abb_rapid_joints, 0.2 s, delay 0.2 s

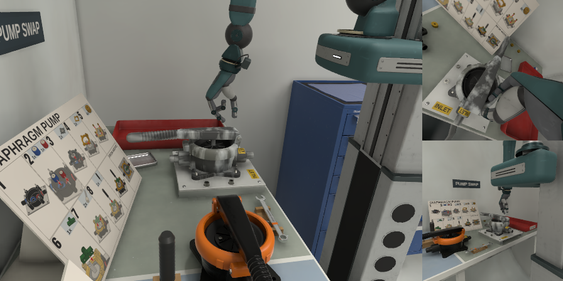R joints 14 41 135 -8 -13, 377 -73 190, -43 -3 -90, 90 -5 -42, 11, tips 15 28 125, 16 65 126, 7 43 74. Torso joints 863. Base. Camera 455 800 478, -3 -92 -39, -100 2 4
MoveAbsJ [14.2,40.8,135.2,-8.2,-12.6], vmax, fine, tool0;
g_MoveTo 10.6;
Set_thumb [15.3,28.5,124.6];
Set_index [15.6,64.8,125.6];
Set_middle [6.5,43.4,73.9];
Set_torso [862.5];
Set_base [0.0,0.0,0.0];

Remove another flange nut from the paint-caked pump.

MoveAbsJ [28.3,45.9,135.4,-21.3,17.0], vmax, fine, tool0;
g_MoveTo 10.9;
Set_thumb [15.4,28.5,124.7];
Set_index [15.5,64.8,125.6];
Set_middle [6.5,43.5,74.0];
